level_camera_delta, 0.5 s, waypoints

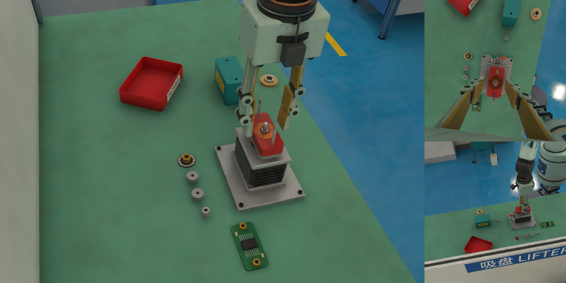R 125 566 594, 0 100 0, 96 0 27, 63. Base. Camera 732, 3 73 68, 100 -3 0

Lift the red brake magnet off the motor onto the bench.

R500524500501500500500 B500500500
